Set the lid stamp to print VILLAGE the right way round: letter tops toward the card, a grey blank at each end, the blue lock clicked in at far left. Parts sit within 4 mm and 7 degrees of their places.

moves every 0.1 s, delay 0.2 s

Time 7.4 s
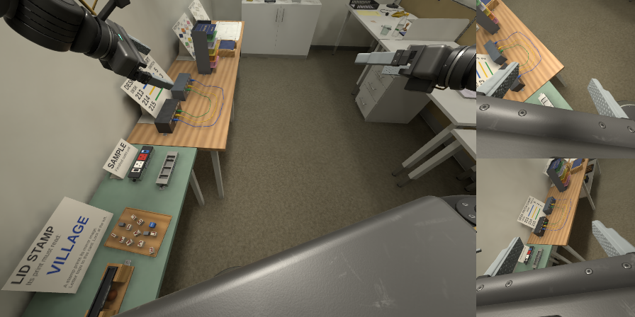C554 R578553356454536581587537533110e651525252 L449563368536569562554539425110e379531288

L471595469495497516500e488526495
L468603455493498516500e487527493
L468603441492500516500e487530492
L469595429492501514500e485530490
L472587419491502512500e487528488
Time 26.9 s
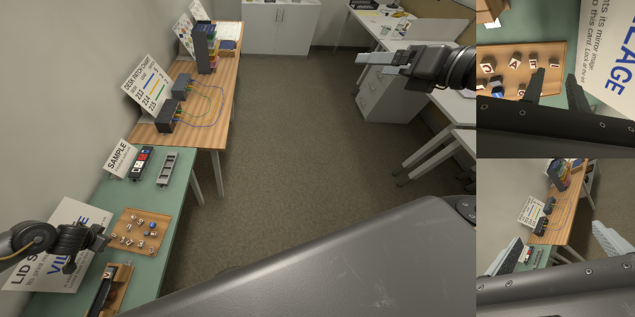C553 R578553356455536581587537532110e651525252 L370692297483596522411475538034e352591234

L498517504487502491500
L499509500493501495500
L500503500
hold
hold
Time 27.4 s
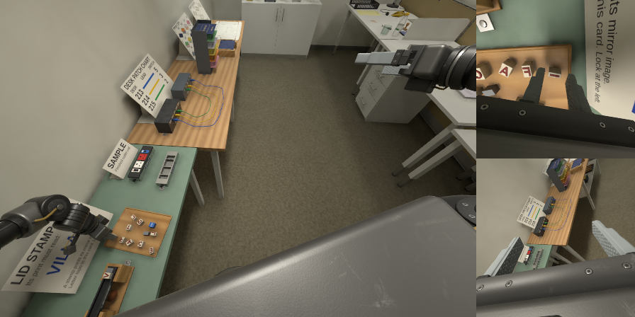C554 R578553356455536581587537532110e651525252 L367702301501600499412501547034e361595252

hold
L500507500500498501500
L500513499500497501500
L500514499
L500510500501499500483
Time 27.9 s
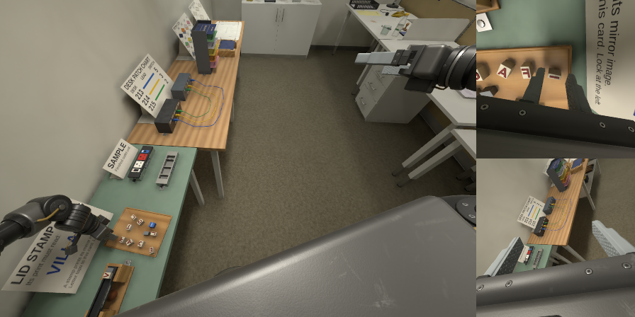C554 R578553356454536581587537532110e651525252 L368704301500600499411500545034e362596253

hold
L500501500500500500500
hold
hold
L500499500
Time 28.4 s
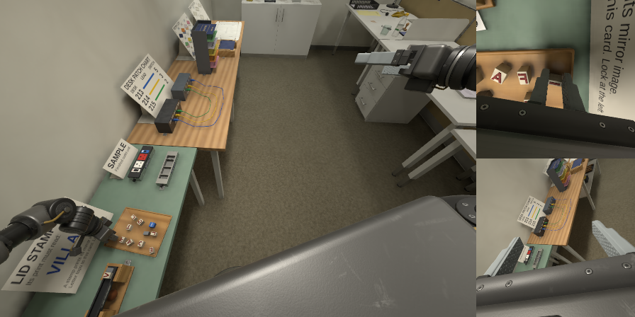C554 R578553356455536581587537532110e651525252 L368707301500600500410500544021e364599254

L500496500
L500488499501500501500
L500480499503500502500
L500474496510499508500
L501469493517497514500
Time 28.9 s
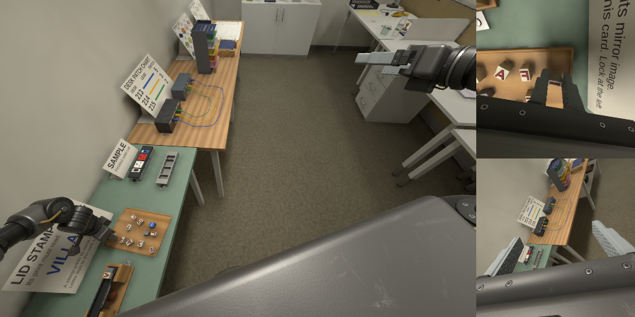C554 R578553356454536581587537532110e651525252 L368704300499600501410499544021e362598252

L505465483522495517500e476484448
L510462475524493517500e480485447
L515464465518491512500
L518469460510490505500
L519479460504490499500
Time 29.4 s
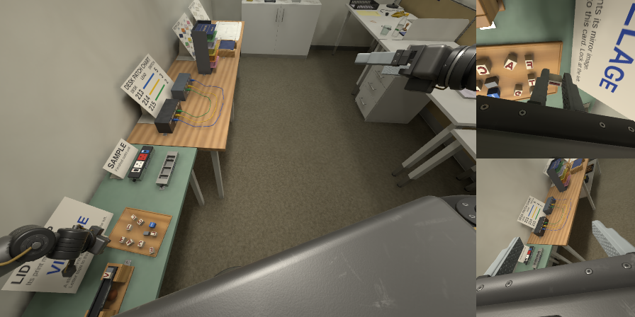C554 R578553356454536581587537533110e651525252 L370687293474591531412464531021e351590232

L519489460500490497500
L520496458497490494500
L520500457493491491500
L520504460486492484500e498493504
L519506464480493478500e496488508
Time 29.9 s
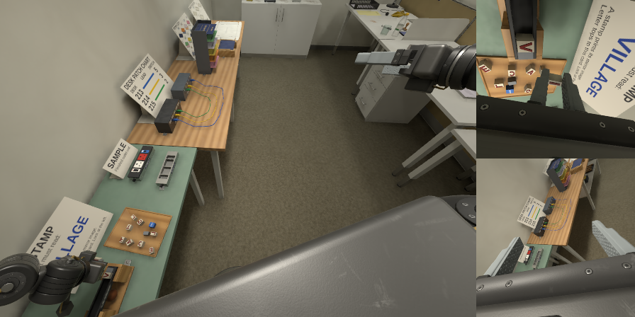C554 R578553356454536581587537532110e651525252 L380679272472591529407467513021e348587219

L514507474481494480500e497491507
L509509483485496485500
L505509492492498491500
L501507497
hold
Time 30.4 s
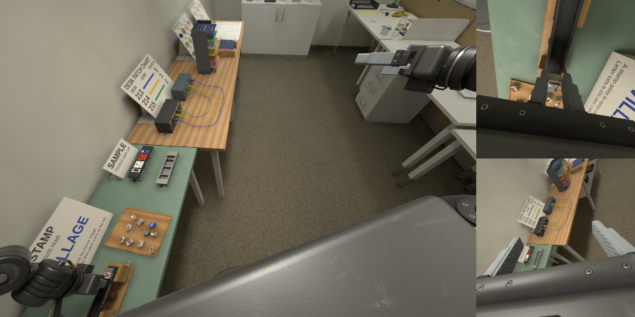C554 R578553356454536581587537532110e651526252 L387682258498600501400498509021e347584220

hold
hold
hold
L500503501499500500500
L501505503
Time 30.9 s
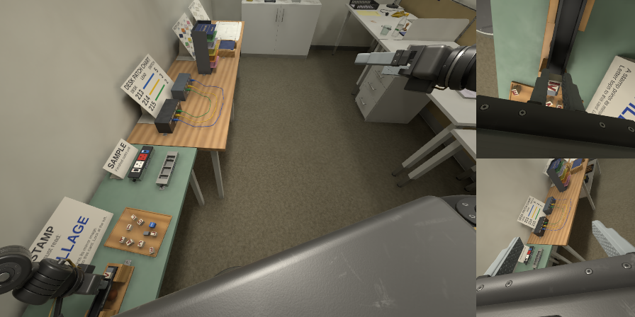C554 R578553356454536581587537533110e651526252 L387684258500600500400500508021e347584221

L501506503
L500506501500501500500
L500507500
L500507501
L500505502
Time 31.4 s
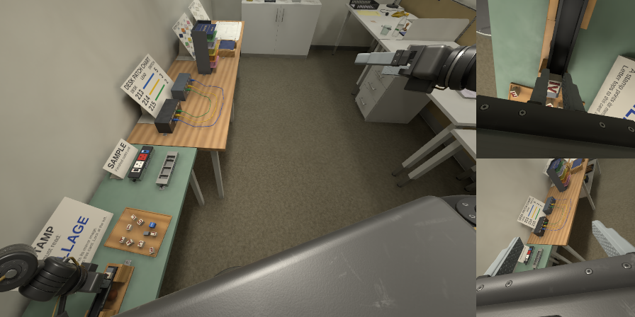C554 R578553356454536581587537532110e651526252 L387686258500600499400500509021e348586222

L500503502
hold
hold
L500500501500500500513
hold
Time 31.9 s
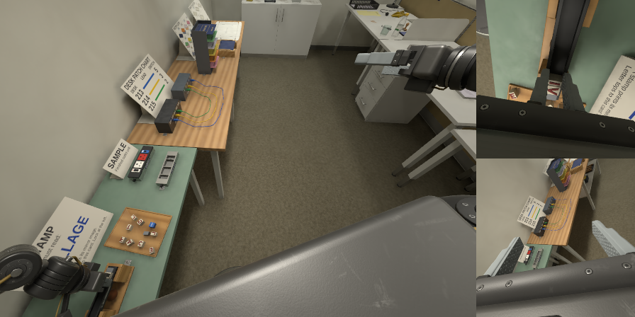C554 R578553356455536581587537532110e651526252 L388688259500600500400500509021e349587223

hold
hold
hold
hold
hold
hold
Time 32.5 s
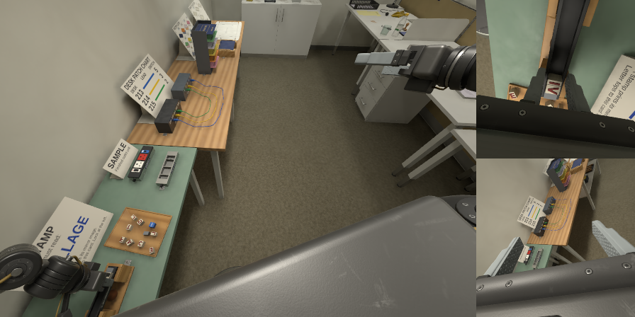C554 R578553356454536581587537532110e651526252 L388688259500600500400500509034e349587223

hold
L500497500
L500494500
L500490501501500501500
L499488504504501504500
L497489513510503509500
L494493524515505514500
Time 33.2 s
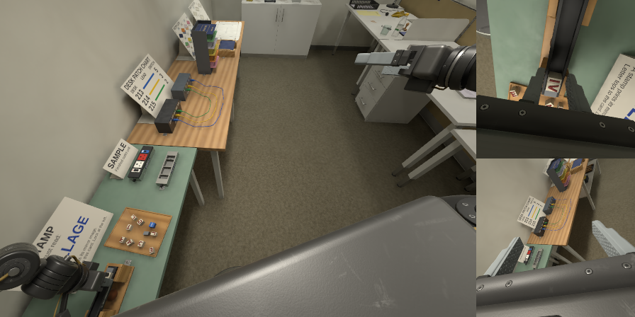C554 R578553356455536581587537532110e651526252 L388686260499600500400499509034e348586223

L493496537518508517500
L493497547517511516500
L494498553511512512500
L493500555504513508500e507508528
L494503556499514505500e508505537
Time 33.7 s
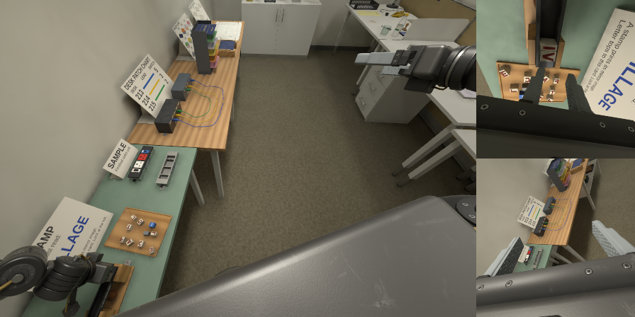C554 R578553356454536581587537533110e651526252 L385682274479594525405474517034e350589223

L494507555497514504500e511506539
L496515553495513502500e514509539
L496523550493513500500e518510541
L497530546488512495500
L498533539483511490500
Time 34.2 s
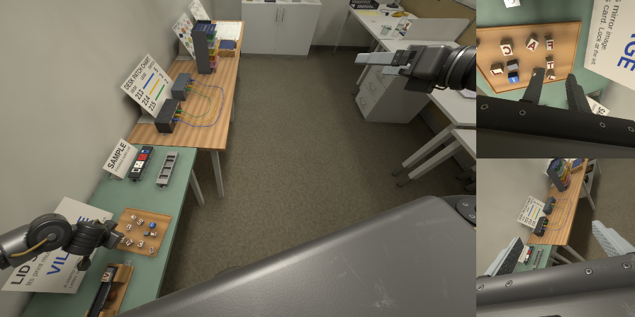C554 R578553356455536581587537532110e651525252 L382686302477593530414466539034e355593240

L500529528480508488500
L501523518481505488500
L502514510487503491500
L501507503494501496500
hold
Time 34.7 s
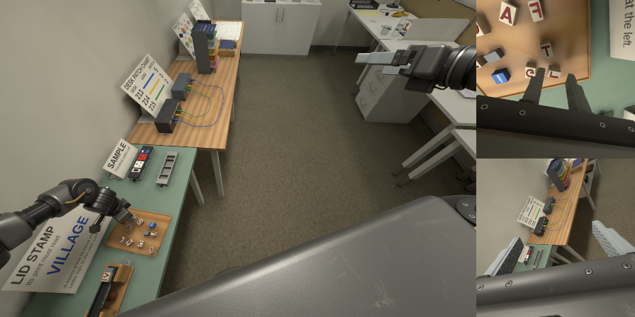C554 R578553355455536581587537532110e652525252 L382701320497600505420494560034e372598266

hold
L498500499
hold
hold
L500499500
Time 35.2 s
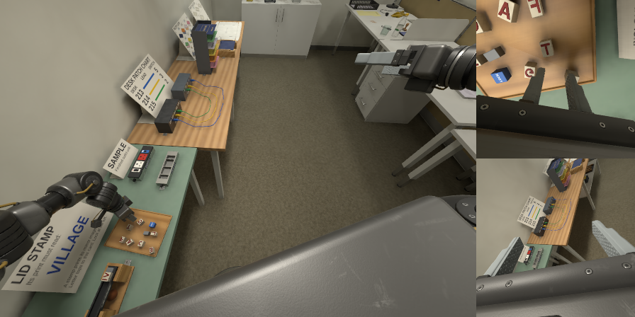C554 R578553356455536581587537533110e652525252 L382703321500600499420500561034e376599271

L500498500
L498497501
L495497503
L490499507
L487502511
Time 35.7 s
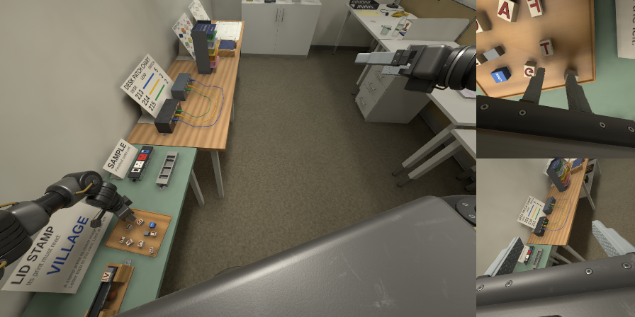C554 R578553356454536581587537533110e651525252 L382702321500600499420500561034e375598271

L488503511
L491502508
hold
L498500501
hold
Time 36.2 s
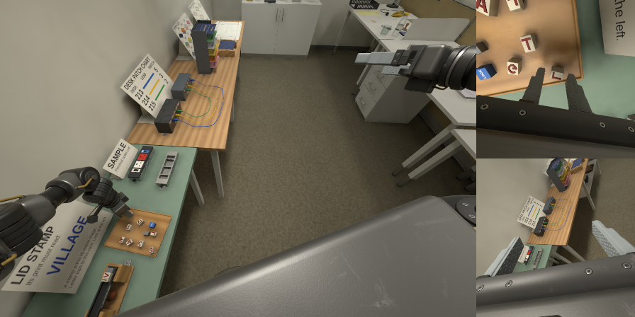C554 R578553356455536581587537532110e651525252 L377703325500600499420501560034e380598275

hold
hold
L501506500
L501512500
L501513500
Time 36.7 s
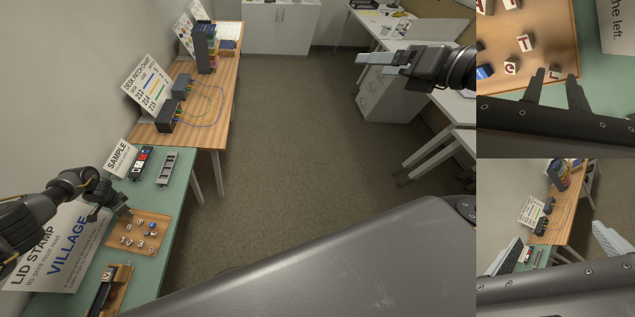C554 R578553356455536581587537532110e651525252 L376703325500600499420500561034e380598276

L500510500501500500483
hold
L500502500
hold
hold
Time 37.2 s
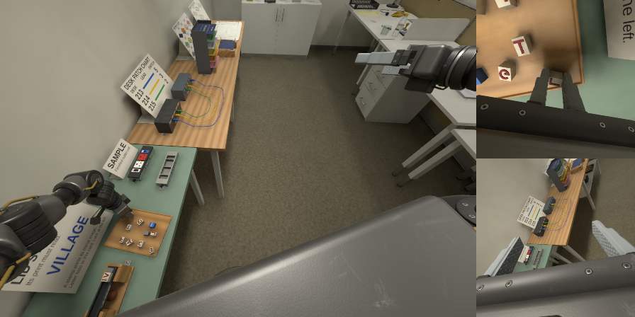C554 R578553356454536581587537532110e651525252 L376708325500600500420500560021e384601277

L500498500
L500496500
L500488500
L500481499501500501500
L499477495506499504500
L499475492511498506500
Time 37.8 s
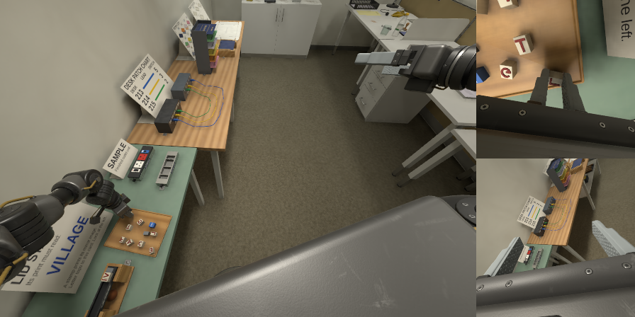C554 R578553356454536581587537532110e651525252 L377706325500600500420500560021e382600276

L498473487515497508500e459495449
L499472479518495510500
L500473470519493511500
L504473460517491509500
L507472447512488504500
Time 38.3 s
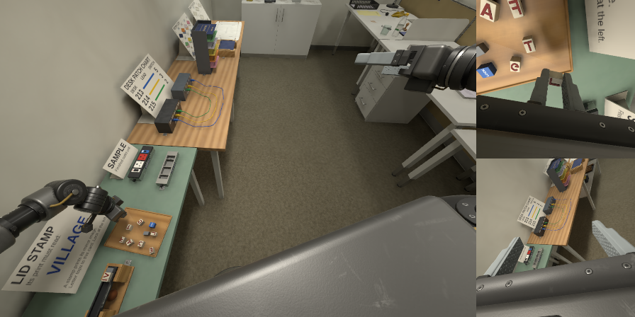C554 R578553356454536581587537533110e652526252 L376693320487597520419478554021e363596256

L510476437508486500500
L511485433504485498500e486489457
L513493431501485496500e490489465
L513499433498485494500
L514503434492486490500
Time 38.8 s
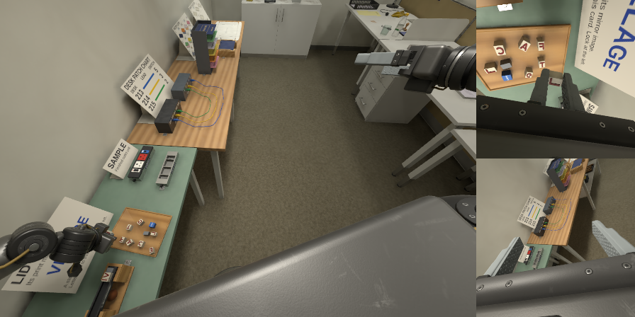C554 R578553356454536581587537533110e651526252 L379680293474590534412463530021e351591229

L514505438484487484500
L512508447480489481500
L509511462480492481500
L506511478486495486500
L504508490493498492500
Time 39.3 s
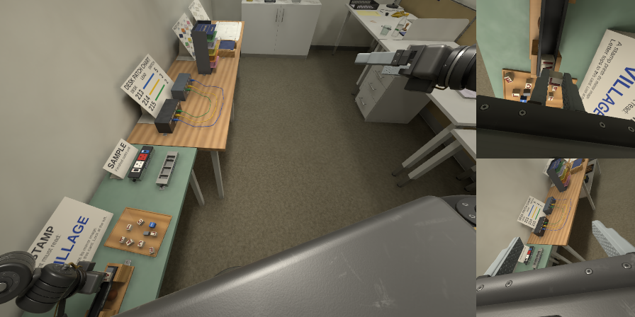C554 R578553356454536581587537533110e651526252 L386680261487598513402486512021e348586218

L502505496497500497500
hold
hold
hold
hold
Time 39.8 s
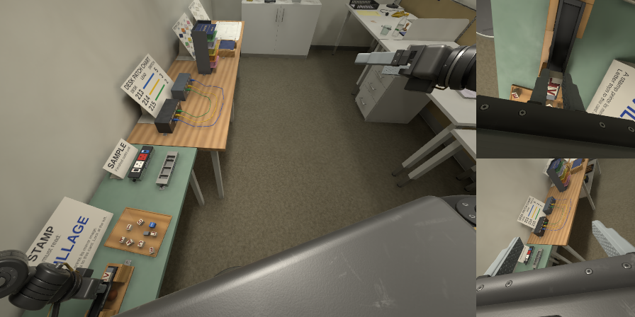C554 R578553356455536581587537532110e651525252 L387684255500600500400500509021e348585217

L500503502
L500505504501500500500
L500507503
L499507502
L500507501
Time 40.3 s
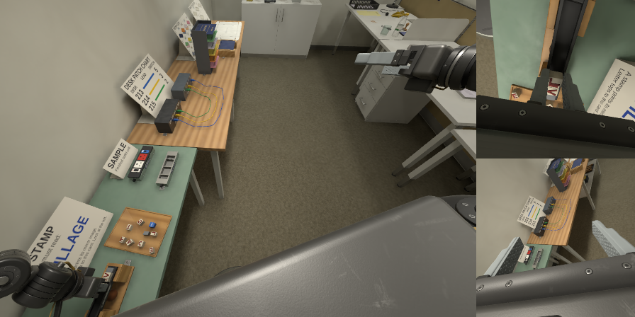C554 R578553356455536581587537532110e651526252 L387685256500600500400500509021e348586218

L500506501
L500505501
L500503502
L501501502
hold
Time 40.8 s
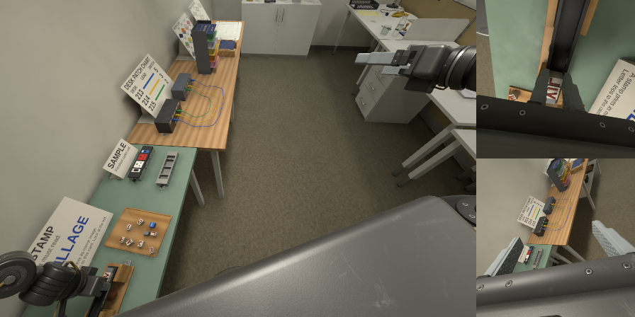C554 R578553356454536581587537532110e651525252 L387688257500600500400500509021e349588218

hold
hold
L500500500500500500513
hold
hold
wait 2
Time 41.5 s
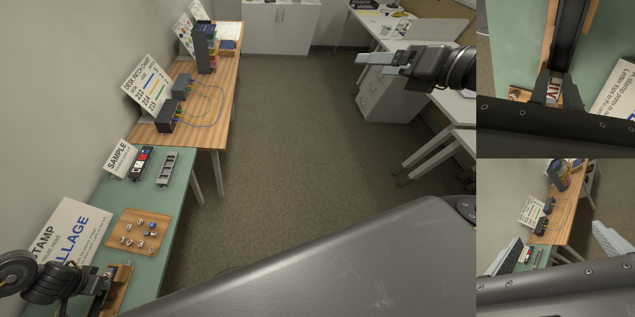C554 R578553356454536581587537533110e651526252 L388688257500600500400500509025e349588219

hold
L500499500500500500489
L500496500
L500492500
L500489500
L500489504503502504500
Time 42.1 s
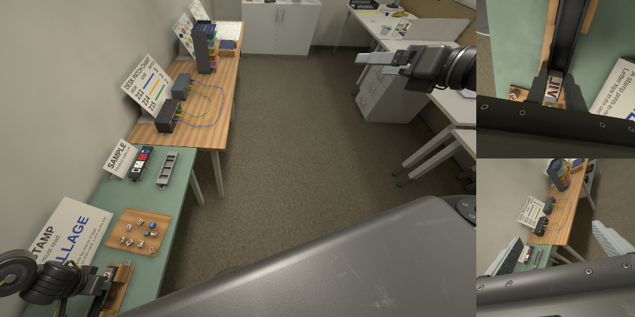C554 R578553356455536581587537532110e651526252 L388687257500600500400500509023e349588219

L502491510508506509500
L505495519512513513500
L509497529514521517500
L512498537513528517500e507517513
L515499542510534513500
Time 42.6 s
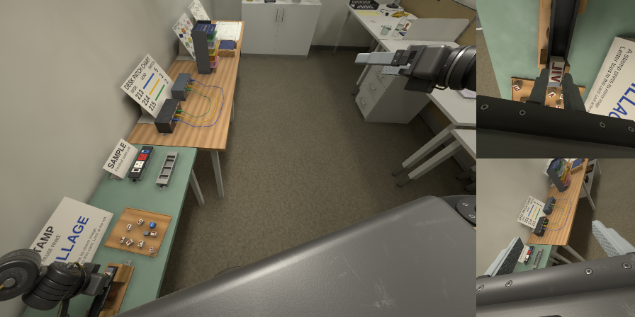C554 R578553356455536581587537532110e651526252 L389683263487598514403485521023e349588220

L515500544505537508500
L515502545502539505500
L516506546501541504500
L518513546500542504500
L521522542495543501500e511507536
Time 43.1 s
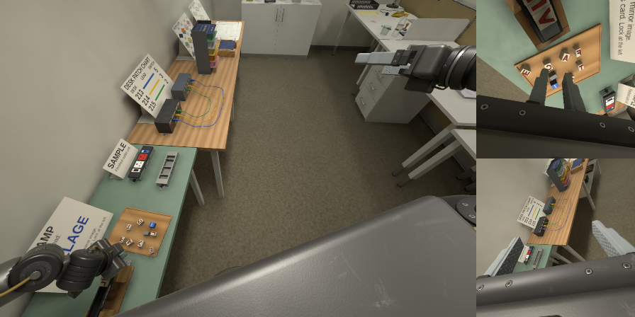C554 R578553356455536581587537532110e651525252 L397683284487593535437465569023e352594226

L523530536486543496500e517506554
L521531527480538491500e523505562
L518527517476530487500
L513518508480520487500
L508508502488510491500
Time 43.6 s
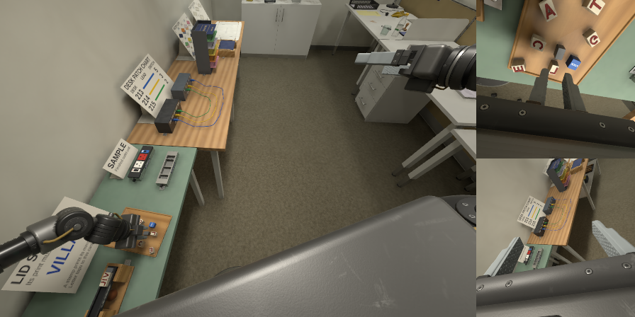C554 R578553356455536581587537532110e651525252 L407696302514598516498484599023e360598247

L503503499495504496500
L500501499498501499500
L500500500
hold
hold
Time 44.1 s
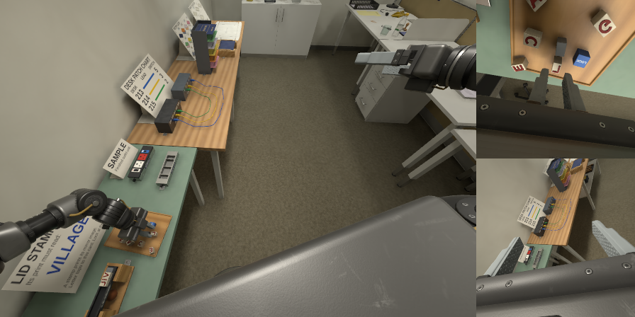C553 R578553356455536581587537533110e651525252 L410700304526597497512500599023e368599261

L500500500
hold
L500502499500499500500
L500505500500498500500
L500513501500498500500
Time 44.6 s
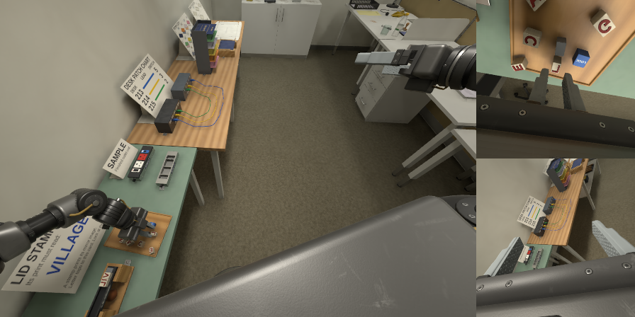C554 R578553356454536581587537532110e651525252 L410700303526597497512500599023e368599261

L500519501
L500517500
L500510500
L499506500
L500504499500500500487
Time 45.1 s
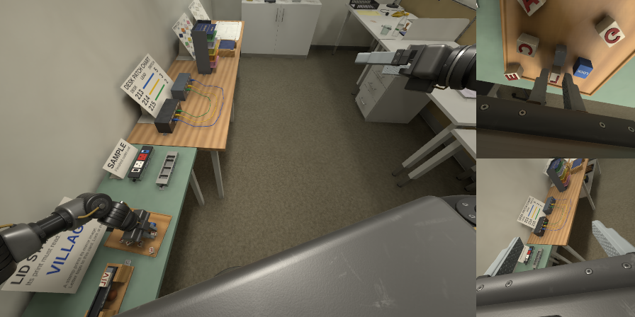C554 R578553356454536581587537532110e651525252 L410707304526597497510500600023e371603261

hold
hold
hold
hold
L500497500500500500497
L500493500500500500497
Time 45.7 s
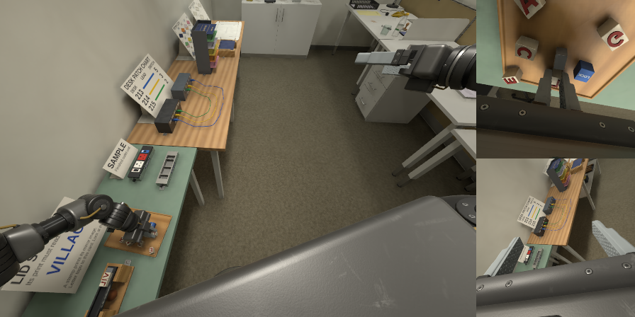C554 R578553356455536581587537532110e651525252 L410708303526597497510500600013e372604261

L499487501501500501497
L497483502503499503506
L492483506511496510500
L486486512520493518500
L477491518526488522500
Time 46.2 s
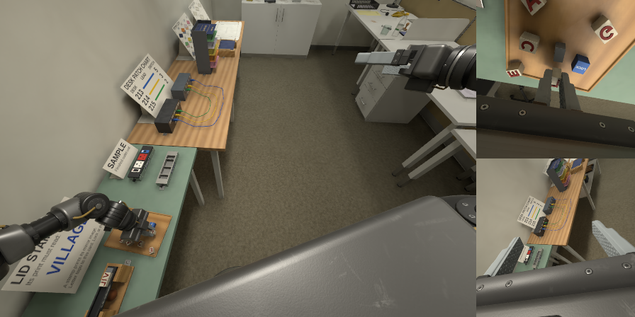C554 R578553356454536581587537532110e651525252 L409703304522597501509497600013e369601260

L470494522527484522500
L465497522519483514500e495504483
L464499521511483503500e496499492
L464500521505483495500
L465500519503483492500
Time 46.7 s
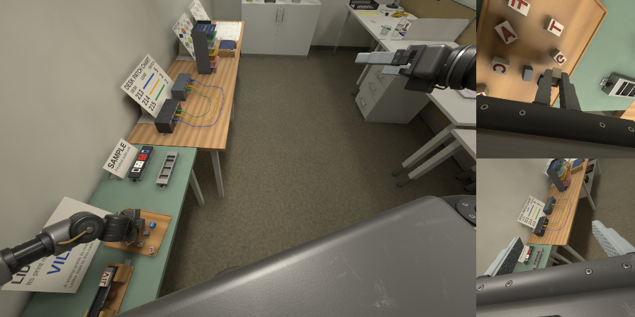C553 R578553356454536581587537533110e651526252 L396699314488592538492461592013e363602249

L466500517499484489500
L468501515495485486500
L474504511489488481500
L482508507484491477500
L490510504484495478500e522494544
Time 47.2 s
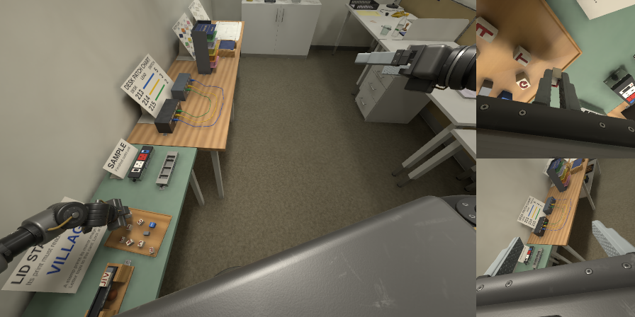C554 R578553356454536581587537533110e651526252 L378700323495594533459468585013e362600250

L494513502487497482500e530497546
L496511501493498490500
L499507500497499496500
L499505499
L499506499
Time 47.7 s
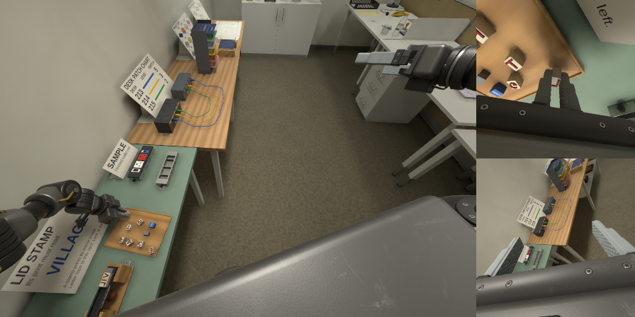C554 R578553355455536581587537532110e651525251 L374705324522597513448500585013e374599268

L500507499
L500506500500500500510
hold
hold
L500500500
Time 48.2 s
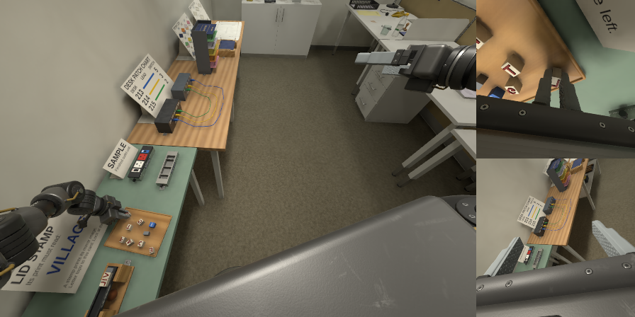C554 R578553356455536581587537532110e651525252 L374708324522597513448500585020e378601271

hold
hold
hold
L500500500500500500511
hold
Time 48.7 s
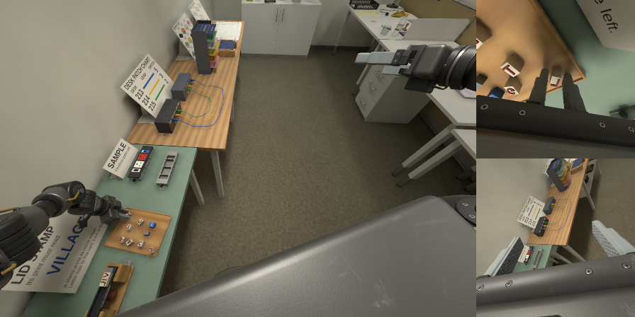C554 R578553356454536581587537533110e651525252 L374708325522597513448500585023e378601271

hold
hold
L500499500
L500497500
L499493500
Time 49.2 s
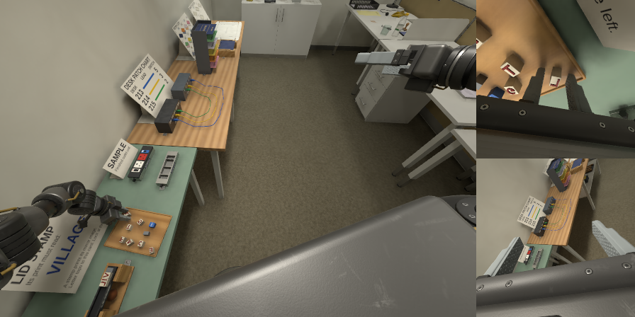C554 R578553356454536581587537533110e651525252 L374708325522597513448500585034e378601271

L500487500501501501500
L500484500501504501500
L500486499501512503500
L500490499502522506500
L501495499503534509500
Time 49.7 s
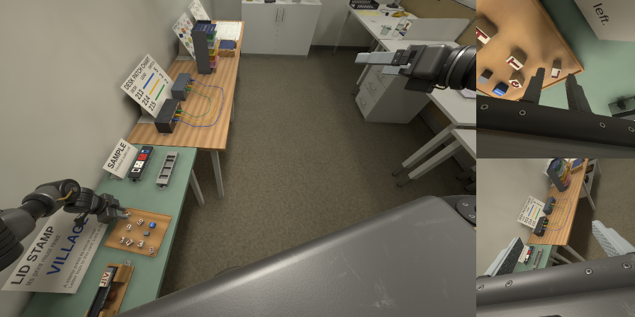C554 R578553356454536581587537533110e651525252 L374703325522597513452499587034e373598268

L501499500504543511500
L502500499503548511500
L501500499502550510500
L500500499500551510500
L500501499499548509500
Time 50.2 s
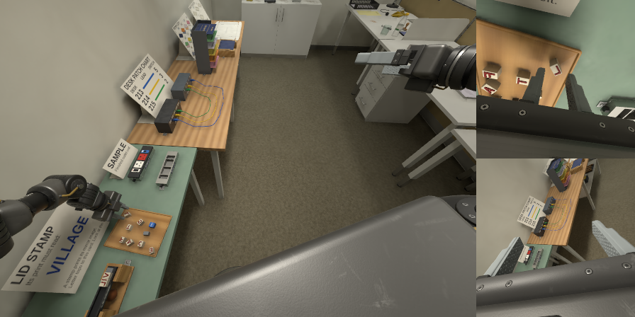C554 R578553356455536581587537532110e651525252 L374701324512599507520491598034e372593271

L501502500499543508500
L501503499499535506500
L501503499498523503500
L499502500499511502500
L499501500500504501500
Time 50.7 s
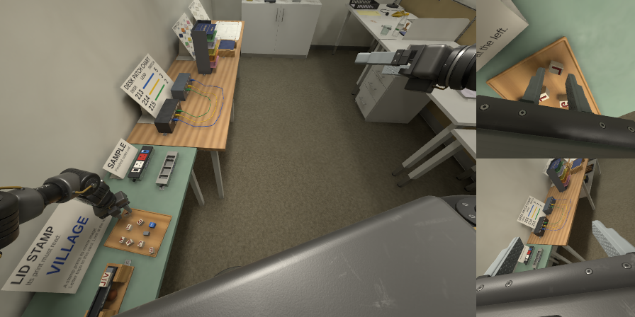C554 R578553356455536581587537532110e651525252 L375702323501600501582499557034e376589278

hold
hold
hold
L501506500
L501512500500501500500
L501513499
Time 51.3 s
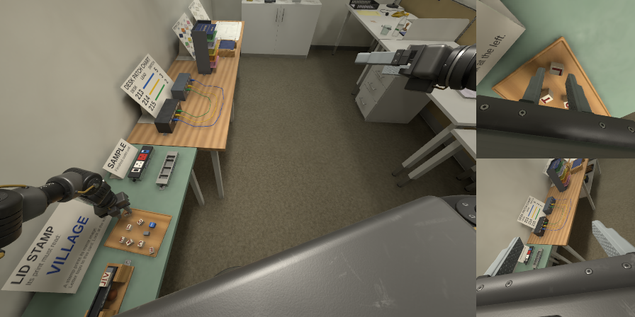C554 R578553356455536581587537532110e651525252 L375702324500600500586500552034e377589279

L500509500500501500483
L500505500
hold
hold
hold
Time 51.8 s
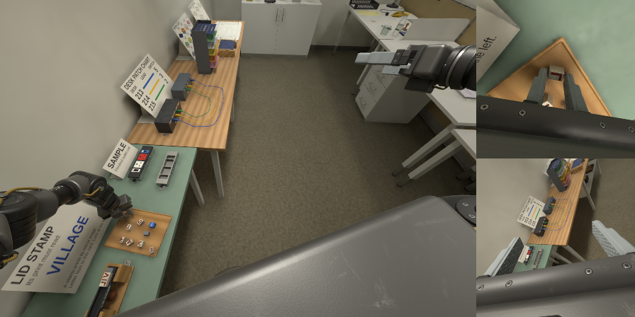C554 R578553356455536581587537532110e651525252 L375707324500600500586500551021e381593280

L500498500
L500495500
L500488500
L500481498501500501500
L500474494507502504500
L500469488513504508500
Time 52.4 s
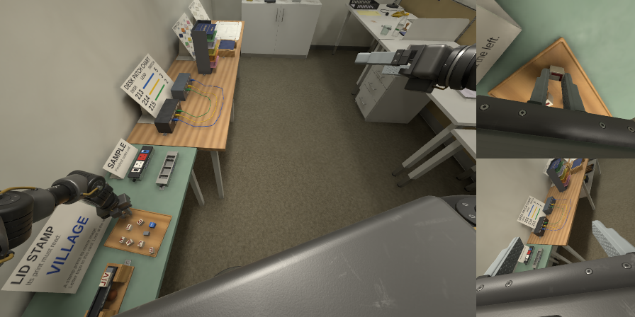C554 R578553356454536581587537532110e651525252 L375705324500600500586500551021e379591280

L501467478517506511500
L503468468519509513500
L506469456516511513500
L509471444508513513500
L511477436501514512500
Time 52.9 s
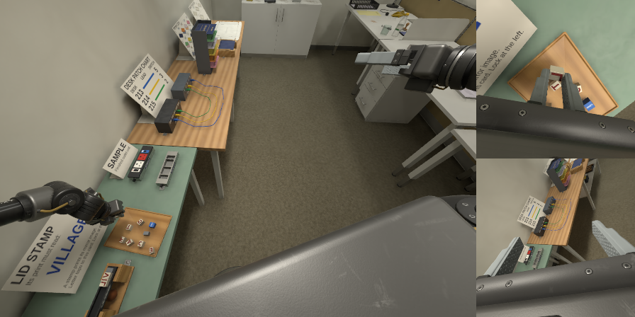C554 R578553356454536581587537533110e652526252 L375690315485596523590503543021e359579263

L512485432497514511500e486499461
L512493430493514510500e490506463
L511499430489515508500
L512503432484515500500e494502472
L514505437478514489500e493495472
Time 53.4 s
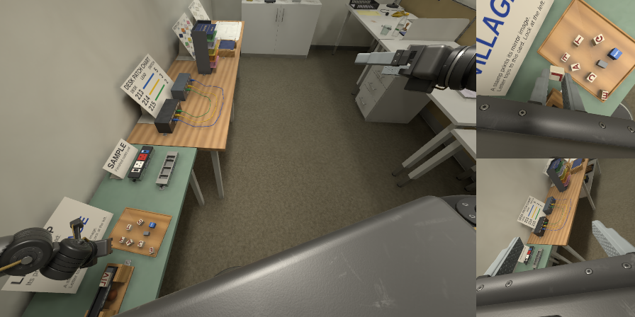C554 R578553356454536581587537533110e651526252 L380679283473591532596521521021e348576241

L514507449477512483500
L511510464480509482500
L506510480487505486500
L503508492
L501505498498500497500
